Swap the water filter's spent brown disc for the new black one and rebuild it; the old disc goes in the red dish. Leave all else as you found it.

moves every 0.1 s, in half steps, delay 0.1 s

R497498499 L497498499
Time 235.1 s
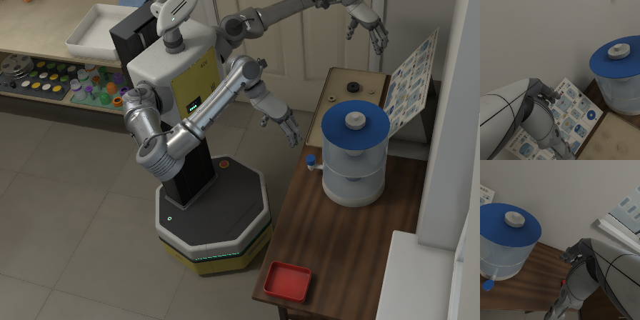C550 R489815531500600500576500435104t509490633i525612635m507613635r489613631e407787492 L562813618500600500423500564104t509510633i525388635m506387635r489387631e537817704

hold
Lr499511501
Lr499545493
Li501500500r500563468
Lr501554444
Lr502525450
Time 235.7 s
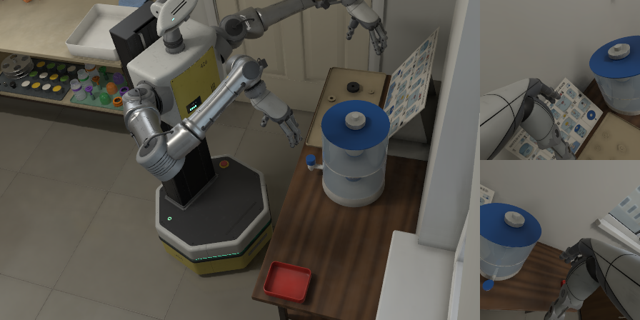C550 R489815531500600500576500435104t509490633i525612635m507613635r489613631e407787492 L562813618500600500423500564104t509510633i525388635m506387635r487432623e537817704

hold
Lr500500492
Lr500500497
hold
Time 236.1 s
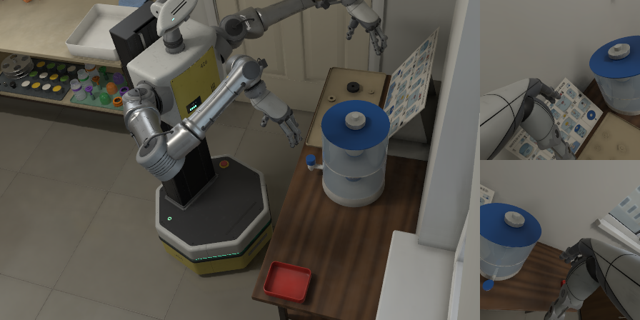C550 R489815531500600500576500435104t509490633i525612635m507613635r489613631e407787492 L562813618500600500423500564104t509510633i526388635m506387635r489457572e537817704

Rr500489501
Rr499455493
Ri501500500r499437468
Rr500446443
Rr501475449
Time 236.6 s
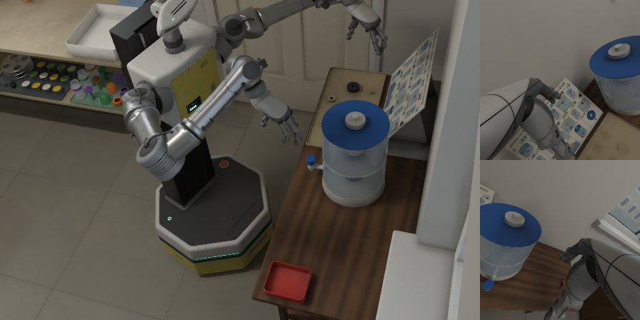C550 R489815531500600500576500435104t509490633i525612635m507613635r488568623e407787492 L562813618500600500423500564104t509510633i526388635m506387635r489457571e537817704

Rr501495472
hold
hold
R496494500 L496492500
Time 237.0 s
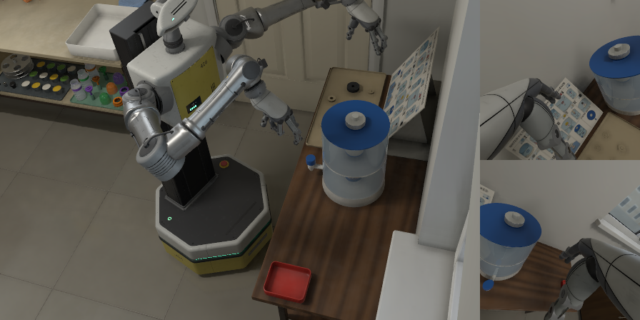C550 R489815531500600500576500435104t509490633i526612635m507613635r489543572e407787492 L562813618500600500423500564104t509510633i526388635m506387635r489457571e537817704

R496482500e502486499 L496480500e502484496
R496466500e502468499 L496464500e501468497
R496450500e502456499 L496450500e502454496
R496442500e501452502 L496442500e503450493
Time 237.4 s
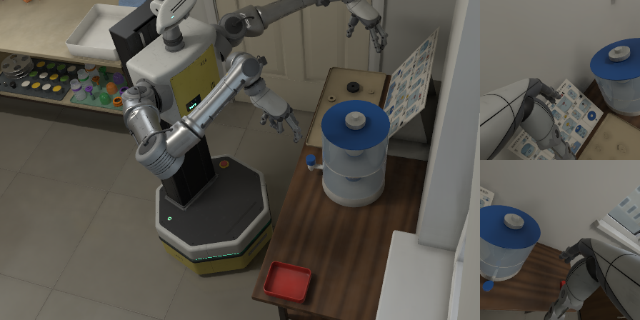C550 R489810531500600500576500435104t509490633i526612635m507613635r489543572e407781492 L562808618500600500423500564104t509510633i526388635m506387635r489457571e537811704

R497444499e502454503 L497444499e504452491
R497456499e503462501 L497456499e503462493
R497460499e502464499 L497460499e502464496
R497460499e502462499 L497458499e502462496
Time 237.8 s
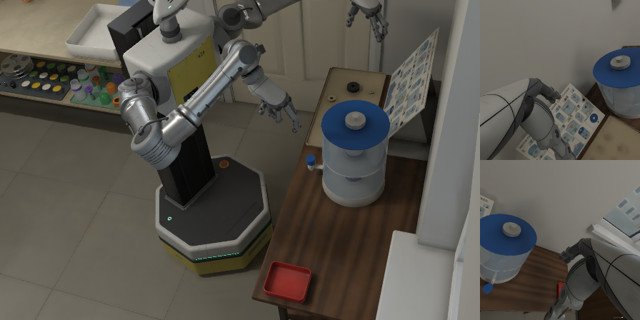C550 R489800531500600500576500435104t509490633i526612635m507613635r489543572e407773492 L562799618500600500423500564104t509510633i526388635m506387635r489457571e537804703

R496458500e502460499 L496454500e502460496
R496462500e501462497 L496460500e502462499
R496474500e501472497 L496474500e500472500
hold
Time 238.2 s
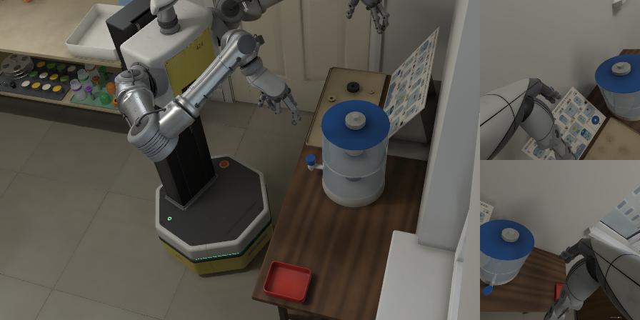C550 R489792531500600500576500435104t509490633i526612635m507613635r489543572e407765492 L562791618500600500423500564104t509510633i526388635m506387635r489457571e537795704

hold
hold
hold
hold
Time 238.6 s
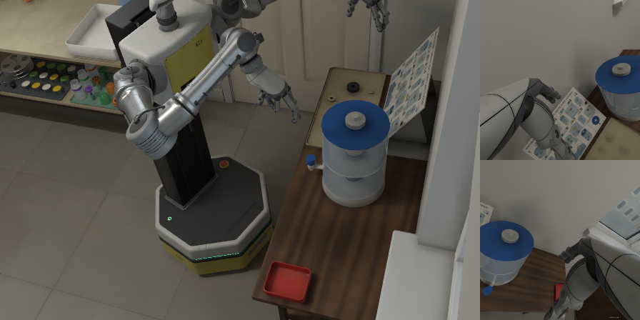C550 R489792531500600500576500435104t509490633i526612635m507613635r489543572e407763492 L562790618500600500423500564104t509510633i526388635m506387635r489457571e537794704

B501499503
B503495514
B507488531
B512482548
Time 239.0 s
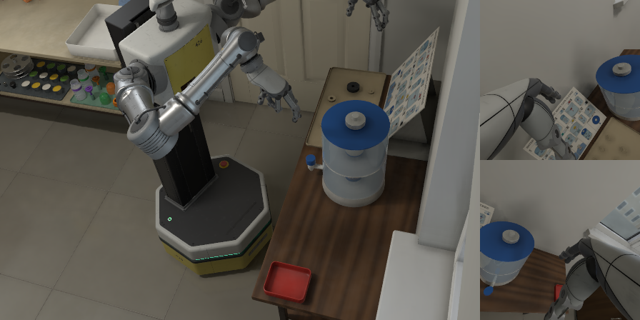C550 R490791532500600500577500437104t509490633i526612635m507613635r489543572e408763491 L562790620500600500423500563104t509510633i526388635m507387635r489457571e536794705

B515478560
B517475568
B518474570
B517475568
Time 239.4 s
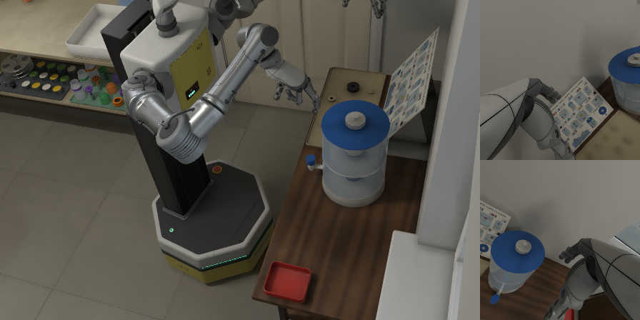C550 R505792538500600500586500450104t509490633i526612635m507613635r489543572e430763485 L562790636500600500413500550104t509510633i526388635m506387635r489457571e522794716

B515478560
B511483547
B507489531
hold
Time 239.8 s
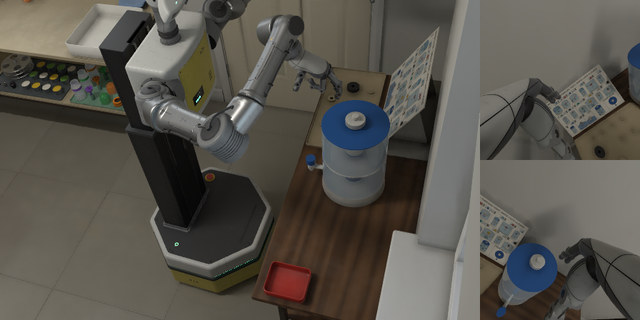C550 R520792548500600500594500466104t509490633i526612635m507613635r489543572e457763482 L558790655500600500406500534104t509510633i526388635m506387635r489457571e503794728

hold
hold
hold
hold
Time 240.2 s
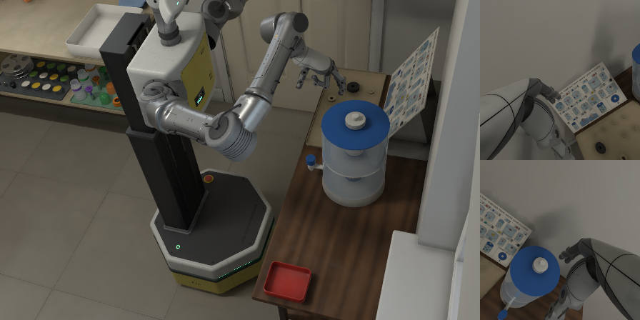C550 R520791550500600500595500468104t509490633i526612635m507613635r489543572e458763483 L557790657500600500405500532104t509510633i526388635m506387635r489457571e503794728

hold
hold
hold
hold
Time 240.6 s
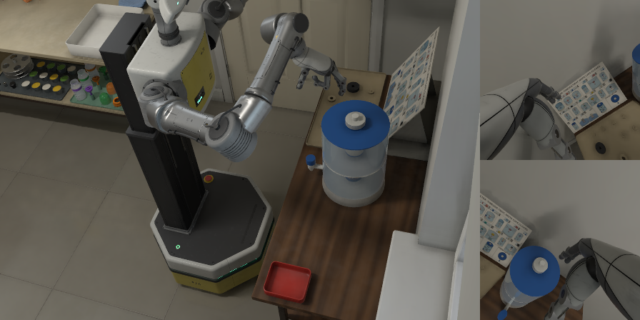C550 R521791549500600500595500467104t509490633i526612635m507613635r489543572e458763482 L557790656500600500405500532104t509510633i526388635m506387635r489457571e503794728

E495510
E482531
E469553
E465561
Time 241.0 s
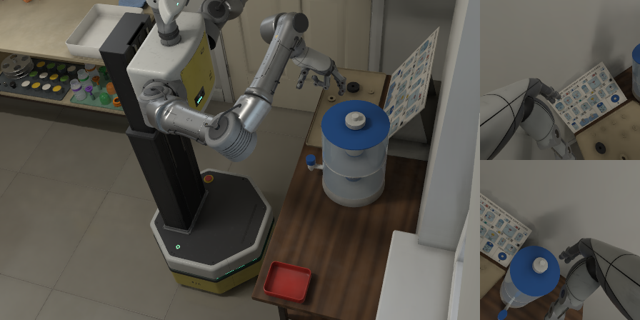C550 R521791549500600500595500467104t509490633i526612635m507613635r489543572e458763482 L557790656500600500405500532104t509510633i526388635m506387635r489457571e503794728

E473547
hold
hold
hold
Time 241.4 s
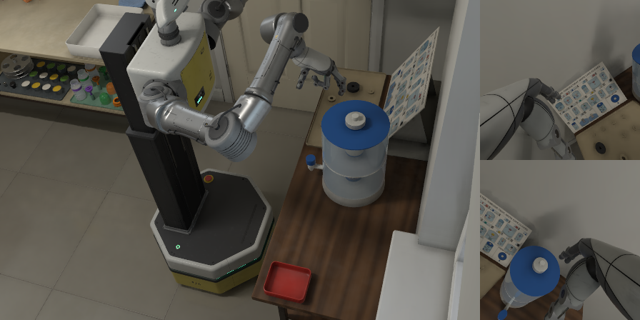C550 R521791549500600500595500467104t509490633i526612635m507613635r489543572e458763482 L557790656500600500405500532104t509510633i526388635m506387635r489457571e503794728

hold
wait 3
L498500494
L501502483e509498491
L503508465e511486488
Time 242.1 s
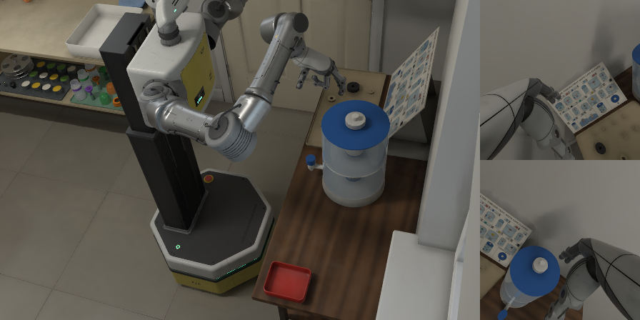C550 R521791549500600500595500467104t509490633i526612635m507613635r489543572e458763482 L557790656500600500405500532104t509510633i526388635m506387635r489457571e503794728

L506514449e514482485
L508522434499502498500e516476480
L507528426e518472477
L506534422e516466478
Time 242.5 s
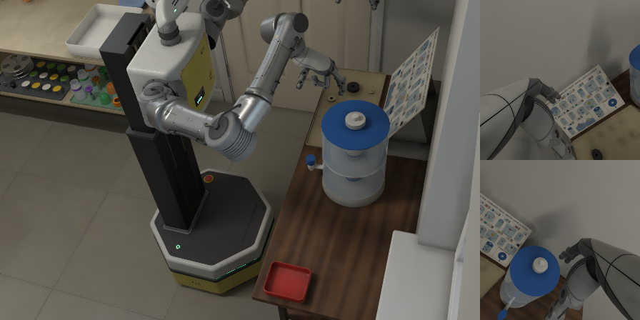C550 R521791549500600500595500467104t509490633i526612635m507613635r489543572e458763482 L559794645500600500406500533104t509510633i526388635m506387635r489457571e506790724

L502540423e516462473
L499544429e513464477
L497544435e510464480
L495544447e506462481
